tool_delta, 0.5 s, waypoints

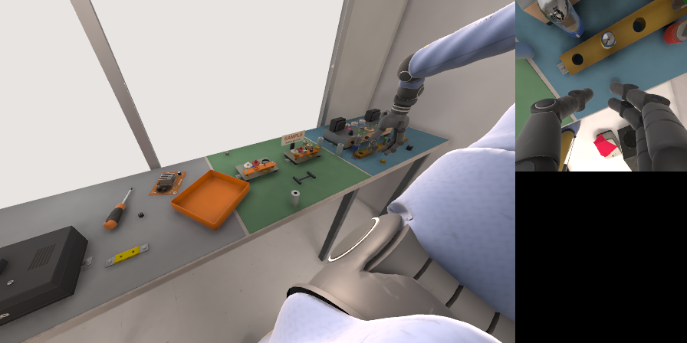R 585 415 716, 0 100 0, 100 0 -4, 26, tips 0 -25 177, 15 23 178, -15 23 178. Base. Head -40 37. Camera 487, 0 60 80, 100 0 0

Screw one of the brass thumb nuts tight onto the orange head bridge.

R506528515499500499501t500499499i500500500m500500500 B500500500 E500500
